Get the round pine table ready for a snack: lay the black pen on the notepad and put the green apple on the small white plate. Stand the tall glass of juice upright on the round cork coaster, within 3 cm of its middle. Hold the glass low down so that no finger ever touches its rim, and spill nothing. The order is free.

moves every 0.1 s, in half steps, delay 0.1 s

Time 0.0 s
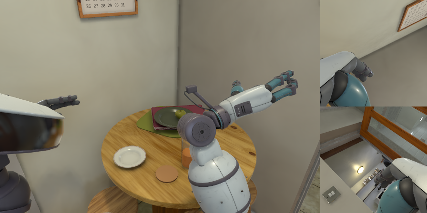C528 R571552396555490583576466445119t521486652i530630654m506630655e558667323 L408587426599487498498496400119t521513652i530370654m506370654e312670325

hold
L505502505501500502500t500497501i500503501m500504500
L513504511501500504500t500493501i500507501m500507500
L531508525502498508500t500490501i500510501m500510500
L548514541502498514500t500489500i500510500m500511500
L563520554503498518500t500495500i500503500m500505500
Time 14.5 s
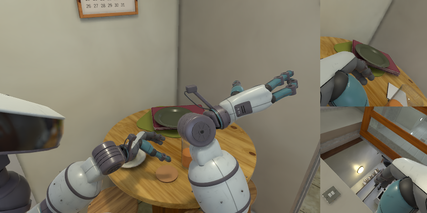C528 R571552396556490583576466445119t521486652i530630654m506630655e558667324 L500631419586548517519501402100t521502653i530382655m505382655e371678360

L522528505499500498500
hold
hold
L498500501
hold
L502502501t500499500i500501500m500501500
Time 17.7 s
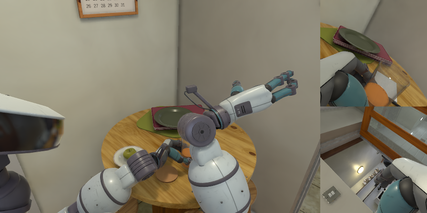C528 R571552396555490583576466445119t521486652i530630654m506630655e558667324 L526645424586547517519500402054t521479653i530407654m506405654e391681358

hold
Lt503469493
hold
hold
L498492501499500498500
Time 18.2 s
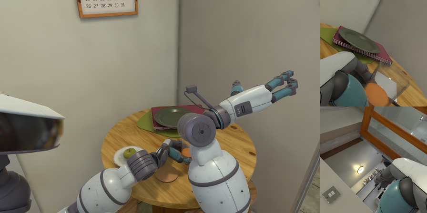C528 R571552396555490583576466445119t521486652i530630654m506630655e558667324 L526644424586547517519500402053t521480653i529407655m505406655e391681358

L498480499
L492462494
L480450487502498499500e497486519
L456456474502496499500e460480531
L437472463500494500500e437486520
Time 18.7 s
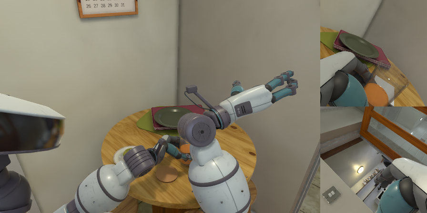C528 R571552396555490583576466445119t521486652i530630654m506630655e558667324 L523637422587546518520500402053t521479653i529407655m505405655e391680360

L427488457500494500500e436502494
L428498454500496500500e442514474
L436508459500496500500e454526456
L446516468500496500500e464530449
L468526481e474524457
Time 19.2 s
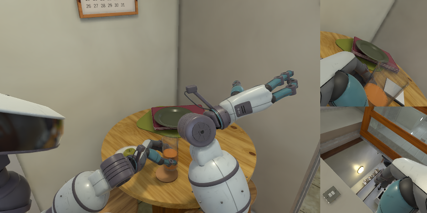C528 R571552396555490583576466445119t521486652i530630654m506630655e558667323 L506635413586546522525500403053t521479653i529407655m505405655e376681357

L488532493e480514472
L499528498e487508483
L500520500e493504489
L499512498e496502493
L499506498e497502497
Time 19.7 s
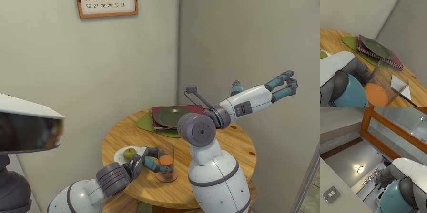C528 R571552396555490583576466445119t521486652i530630654m506630655e558667324 L502642410586546523526500403053t521479653i529407655m505405655e371685350

L500504500e499500498
hold
hold
hold
L500498500
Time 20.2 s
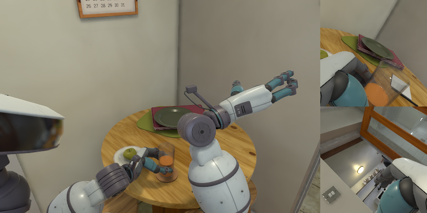C528 R571552396555490583576466445119t521486652i530630654m506630655e558667323 L502643410586546523526501403053t521479653i529407655m505405655e370685349

hold
hold
hold
hold
hold
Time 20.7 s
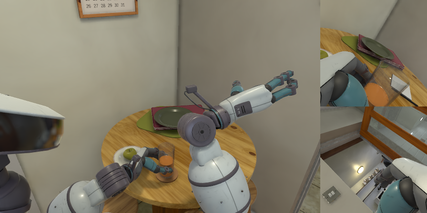C528 R571552396555490583576466445119t521486652i530630654m506630655e558667323 L502643410585546523526501403053t521479653i529407655m505405655e371685349

hold
hold
L500500500t502478496i500515497m501509498
Lt500494499i500504499m500503499
Lt500501500i500499500m500499500
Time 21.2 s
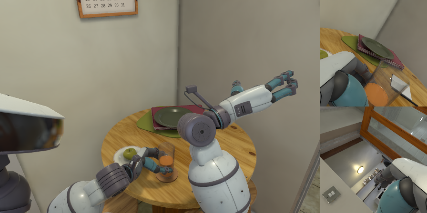C528 R571552396555490583576466445119t521486652i530630654m506630655e558667323 L502643410586546523526500403054t521480653i530407655m505405655e371685349

hold
Li500499500m500499500
Lt501500500i500499500m500499500
Lt500502500i500497500m500496500
Lt500506500i500492500m500493500
